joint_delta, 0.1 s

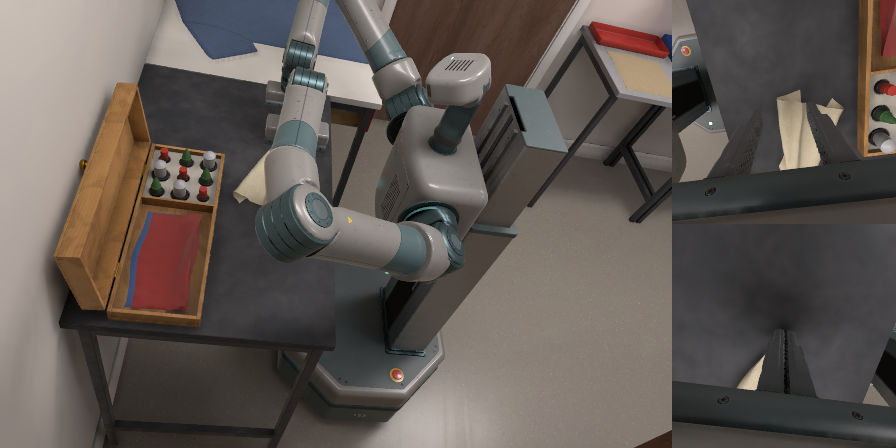R joints 132 46 -118 139 -69 72 -8, 394 -213 26, 0 0 -100, -100 0 0, 2. L joints 124 25 -89 122 -56 87 7, 393 52 141, 0 0 -100, 100 0 0, 57. Torso joints 462. Base. Camera 510 915 1054, -19 -62 -76, -97 2 23

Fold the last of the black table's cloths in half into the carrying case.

R500500500500500500500499 L497499493502494494499490 B500500500
